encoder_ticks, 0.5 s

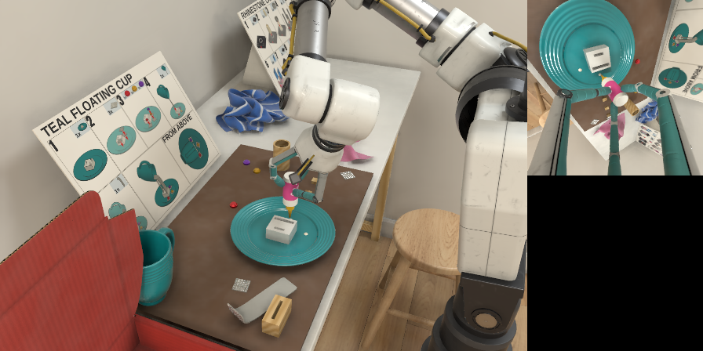R joints 126 10 -105 126 -89 97 -31, 396 -48 117, 43 -36 -83, 66 -50 56, 27, tips 0 -16 198, 19 9 199, -20 9 199. Torso joints 245. Base. Camera 106 698 689, 35 -74 -57, -90 -43 0
3485,2161,857,3485,1040,3148,1697,27,0,-16,198,19,9,199,-20,9,199,245,0,0,2048

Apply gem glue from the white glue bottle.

3479,2137,842,3384,1023,3135,1620,12,1,-16,198,9,8,196,-11,8,196,244,0,0,2048
